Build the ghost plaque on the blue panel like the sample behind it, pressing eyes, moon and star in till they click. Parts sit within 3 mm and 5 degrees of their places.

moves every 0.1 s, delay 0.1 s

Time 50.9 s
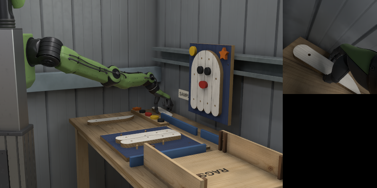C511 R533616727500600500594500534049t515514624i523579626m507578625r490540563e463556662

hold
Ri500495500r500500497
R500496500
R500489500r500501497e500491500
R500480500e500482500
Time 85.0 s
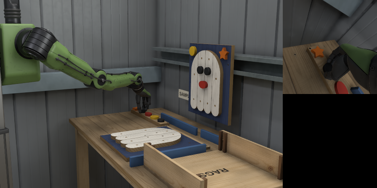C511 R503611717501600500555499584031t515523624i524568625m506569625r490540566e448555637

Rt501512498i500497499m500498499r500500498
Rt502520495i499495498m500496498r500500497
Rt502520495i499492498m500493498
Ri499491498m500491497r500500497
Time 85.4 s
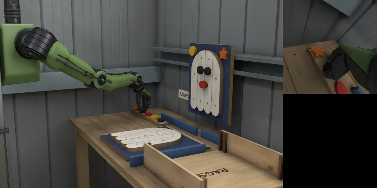C511 R503611717500600500555499584028t516526624i524568625m506569625r490540564e448555637

Ri499490498r500500497
Rt501518495
Rr500500497
R500495500
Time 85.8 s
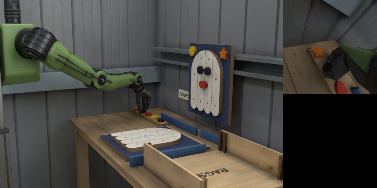C511 R503611717500600500555499584027t516526624i524567625m506568625r490540560e448555637

R500487500
R504482495500501500500r500501498
R511481485499504501500
R516484471499508502500
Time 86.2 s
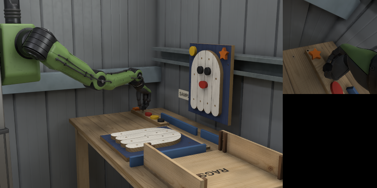C511 R505605715500600500556499583027t515526624i524567625m506568625r490541558e448556637

R516486459501512503500r500501499
R513489451501516503500
R511491447501517503500
R509494445501518503500r500501499
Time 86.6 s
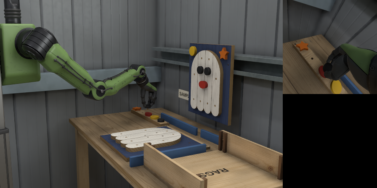C511 R511599697497600502571501570027t515526624i524567625m506568625r490542557e448566627

R508497445501519503500
R507498445501519502500
R506498445501519502500
R505499446500519501500
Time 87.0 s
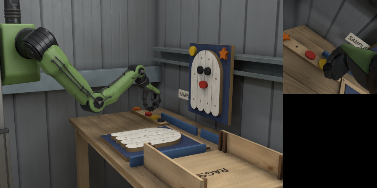C511 R514598673494600506588502548027t515526624i524567625m506568625r490543556e448577612

R505499447500519501500
R504500448500519501500
R504500449499518500500
R503501450499518500500
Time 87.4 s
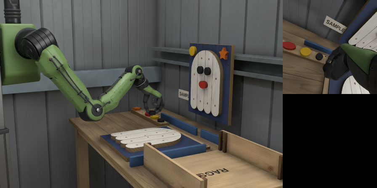C511 R515597650495600508598503521027t515526624i524567625m506568625r490543556e449583595

R503501451499519500500
R503502451498519500500
R503503452497518500500
R503504454497517499500
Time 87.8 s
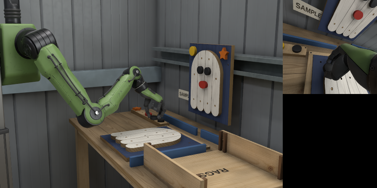C511 R517598629498600507600502492027t515526624i524567625m506568625r490543556e451584578

R503506458497515499500
R503508466496511499500
R504509476495505500500
R503507486
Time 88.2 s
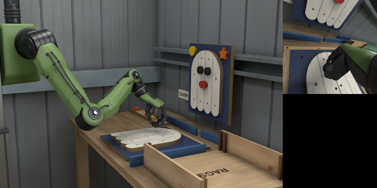C511 R518601612501600502596500473027t515526624i524567625m506568625r490543556e452582564

R501503494498500500500
hold
hold
hold
R500500501500499500500
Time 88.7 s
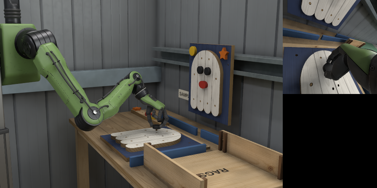C511 R518602610501600500596499472027t515526624i524567625m506568625r490543556e452581561

R500501501500498499500
R500502501500497499500
R500502501500497499500
R500504500t503518495
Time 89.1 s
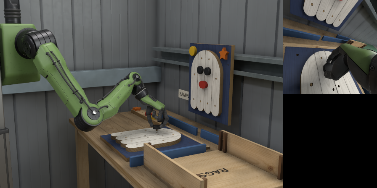C511 R519603610502600499597498476027t515526624i524567625m506568625r490543556e451581561

R500505500500498500500
R499507500
R499507500500498500500
hold
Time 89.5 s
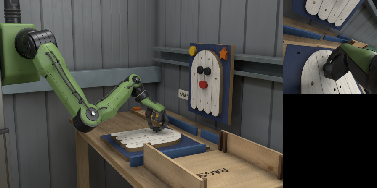C511 R518606610502600499598498478027t517526624i524567625m506568625r490543556e450582560

hold
hold
R500503500t501520494i498489497m500491497
R500505500500499500500t501516496i498492498m500493498
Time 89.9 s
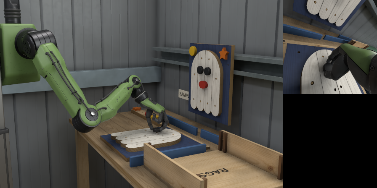C511 R519606610502600499598497479027t517526624i524567625m506568625r490543556e450582559

R500504500t500505499i500497499m500498499
Rt500499500i500501500m500501500
Rt500498500i500502500m500502500
Rt500497500i500503500m500503500
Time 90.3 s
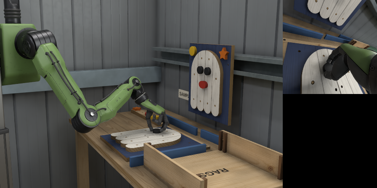C511 R519607610502600499598498480031t516524624i524569626m506569625r490543556e449582559

Rt500496500i500504500m500504500
Rt500494500i500507500m500506500r500498504
Rt499496500i500505500m500504500r500497506
Rr500498508
hold
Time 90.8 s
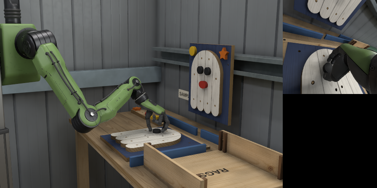C511 R519607610502600499598498480042t516518624i524575626m506575625r490541559e449582559

R500499500500501500500r500500504
R501494500501505501500
R500489500501508502500
R496490501r500500501
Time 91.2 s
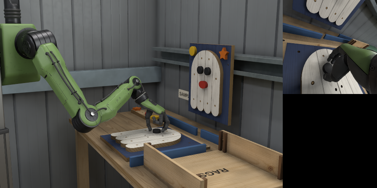C511 R519606610502600500597498477043t515518624i524576626m506575625r490540565e450582560

R490494503500499501500
R484498503500496500500
R481501503500494500500
R488503503500495500500
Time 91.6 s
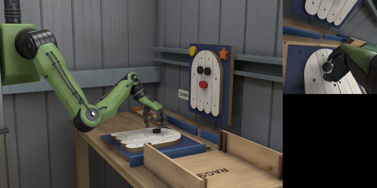C511 R515604611500600500597500475043t515518624i524576626m506575625r490540566e449582560

R496505502
R500507501500499501500
R500509500500498501500
R499512500500498501500m500501501
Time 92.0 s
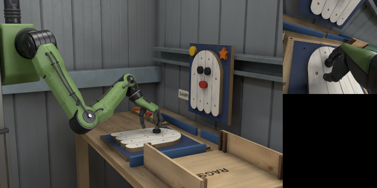C511 R512605611500600500598500480042t515518624i524575625m506575625r490540566e447584559

R500515500500498501500
Rm500502501
R500512501
R500505501499502504500m500503502
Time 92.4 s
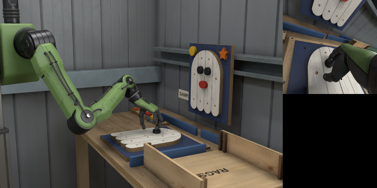C511 R512606611503600501598497483042t515518624i524575625m506574624r490540566e446584557

R500498501499504504500i500502501m501504502
R505495500500505502500
R509495499500505501500i500501500
R513497498500505501500i500499500m500499500
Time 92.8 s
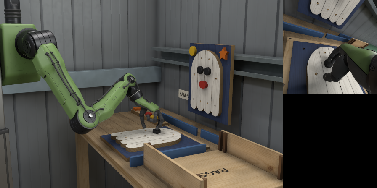C511 R513605611500600500598500478044t515518624i524577626m507577626r490540566e448583559

R516500498500504500500m499498499
R513502498500503500500
R507505498500501500500
R502508499500499500500
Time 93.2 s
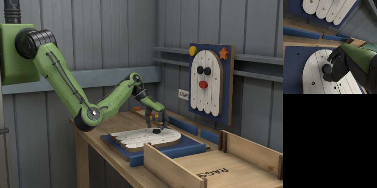C511 R518604610500600500596500472043t515518624i524576626m506576625r490540566e451582562

R499509499500498500500
R499506500
R500503500500499500500
hold
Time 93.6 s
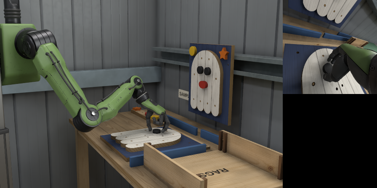C511 R519608610500600500596500474043t515518624i524576626m506576625r490540566e450582561

Rt500504500i500495500m500496500
Rt500505500i500494500m500495500
Ri500494500
Rt500504500i500494500m500495500
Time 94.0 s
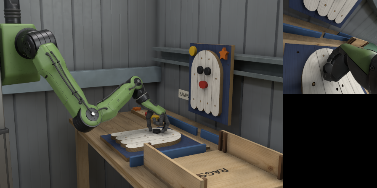C511 R519608610500600500597500474037t515520624i524572626m506573625r490540566e450582561

Rt500504500i500494500m500495500
Rt500499500i500494500m500495500
Rt500501500i500498500m501500500
Rt500509498i499495498m500497498r500500499
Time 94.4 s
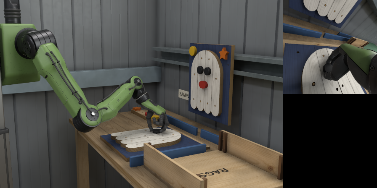C511 R519608610500600500597500474030t515521625i524566626m506567626r490540566e450582561

Rt501519495i499492497m500494497r500500497
Rt502524493i498489496m499491496
Rt502522494m500491497r500500497
Ri498489497r500500497
hold
R500498500r500500497
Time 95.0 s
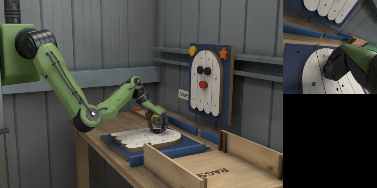C511 R519608610500600500597500474027t515524624i524565625m506567625r490540562e450582561

hold
R500498500r500501497
hold
hold
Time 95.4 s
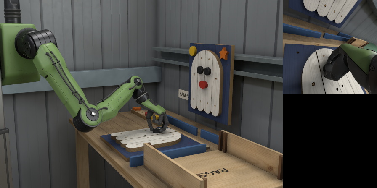C511 R519607610500600500597500474027t515524624i524565625m506567625r490541558e450582561

Rr500501498
Rt502516496i499492498m500493498r500501499
R500500500t501506499i500497499m500498499r500501500
R500501500t500499500i500501500m500501500r500499501
Rt500498500i500502500m500502500
Rt500497500i499503500m500503500
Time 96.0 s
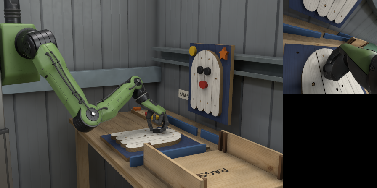C511 R519608610500600500597500474030t515523624i524567626m506568625r490542557e450582561

R500493500500501500500t500496500i500504500m500504500
R499486500500502500500t500495500i500508500m500506500r500499504
R499484500500502500500t500497500r500499506
R500486500500502500500
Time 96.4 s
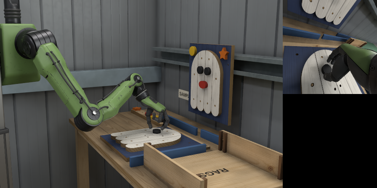C511 R519604610500600500596500472040t515518624i524573626m506574625r490540559e451582561

R500491500r500500505
hold
hold
R500500500
R500500501500499500500
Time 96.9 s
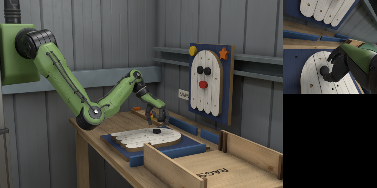C511 R519601610500600500596500471043t515517624i524576626m506575625r490540566e453581562

R502500506500497500500
R503500513500494501500
R504500521500490501500
R505500528501487501500
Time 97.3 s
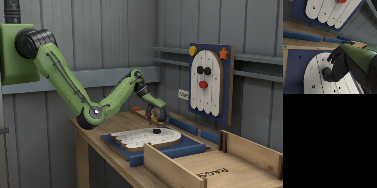C511 R520601614499600500597501477043t515517624i524576626m506575625r490540566e453581565

R506501534501485501500
R507502538501484501500
R507501540500483501500
R507501541500483500500
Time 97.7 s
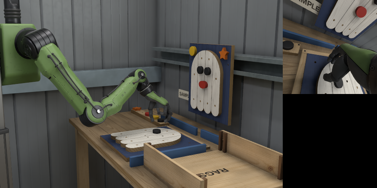C511 R523601629498600500600502500043t515517624i524576626m506575625r490540566e453582576

R507502543500483500500
R506502544500483500500
R505502545500483499500
R505502545500484499500
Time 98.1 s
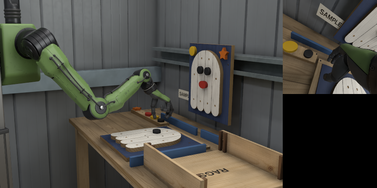C511 R526602648497600499596503527043t515517624i524576626m506575625r490540566e454580591

R504502542500486499500
R502502537501488499500
R500503527502492499500
R499503518502496499500
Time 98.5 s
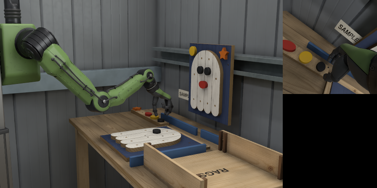C511 R527603665499600498589502545043t515517624i524576626m506575625r490540566e455575605

R499502509502498499500
hold
hold
hold
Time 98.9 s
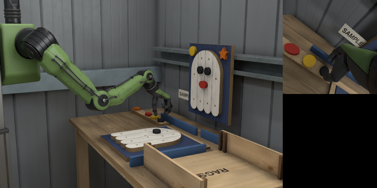C511 R527604669500600500588500548043t515517624i524576626m506575625r490540566e454574608

R500507499
R500515499
R500517499
R500514500
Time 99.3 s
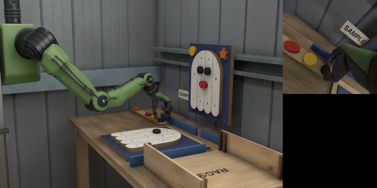C511 R527608668500600500588500548043t515517624i524576626m506575625r490540566e454575607

R499508500
R499503500
hold
Rt500504500i500495500m500496500
Rt500505500i500494500
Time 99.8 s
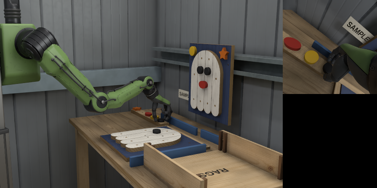C511 R527611668500600500588500548043t515517624i524576626m506575625r490540566e453576607

Rt500505500i500494500m500496500
Rt500504500i500494500m500496500
Rt500504500i500494500m500496500
Rt500504500i500494500m500496500
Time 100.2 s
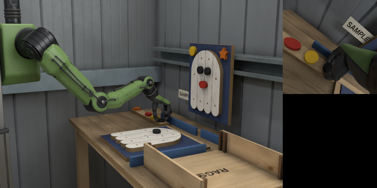C511 R527611668500600500588500548033t515522624i524569626m506571625r490540566e453576607

Rt500499500i500499499m500496500
Rt500504499i499497499m500499500
Rt501512497i499494498m500497498r500500498
Rt502520496i499491498m500494498r500500497
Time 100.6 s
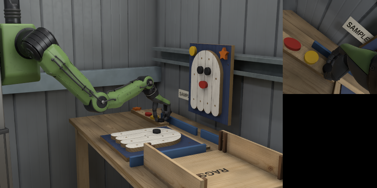C511 R527611668500600500588500548031t515522625i524567625m506567625r490540566e453576607

Rt502517496i499491498
Ri498490498r500500497
Rm499493497r500500497
hold
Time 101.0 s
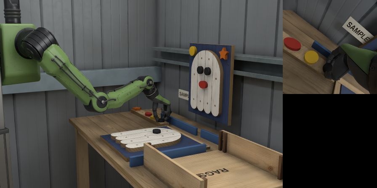C511 R527611668500600500588500548028t515525624i524566626m507568625r490540563e453576607

Rr500500497
R500499500t501517496i499490497
R500492500r500501497
R500485498500501500500
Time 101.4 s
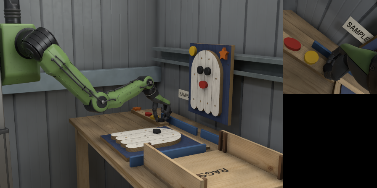C511 R527611668500600500588500548028t515524624i524566626m506567625r490540559e453576607

R503483488499503500500
R506484477499506500500m500494498r500501499
R505487467500512501500
R503489461501516502500
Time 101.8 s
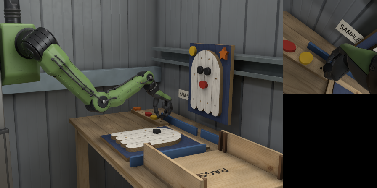C511 R528604663500600499590500543027t514524624i524566626m506567624r490541557e455576604

R500491460501517502500t503518495i498490497m500493498r500501499
R499492461502518502500t503519495
R499494461502518501500
R499494462501518501500
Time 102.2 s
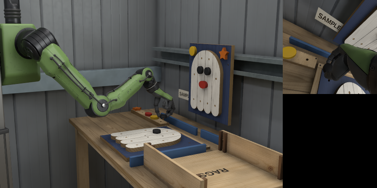C511 R529600646498600502598502519027t515524624i524566626m506567625r490543556e456578592

R498494463501518501500
R498495465501518501500
R497496465501518501500
R497497465500518500500
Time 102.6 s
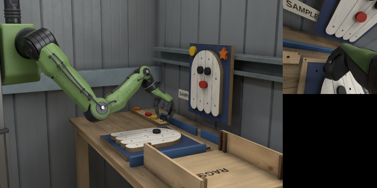C511 R528598630498600505600503491027t515524624i524566626m506567625r490543556e457579581

R497498466500518500500
R496499466499518500500
R496501466499518500500
R496503467498517500500
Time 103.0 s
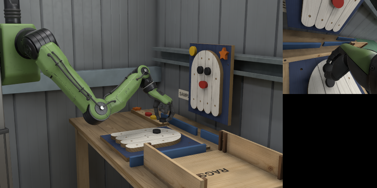C511 R526597615499600506593503464027t515524624i524566626m506567625r490543556e458578570

R496507468498516500500
R496509471497513500500
R498510478497508501500
R500510485497503501500
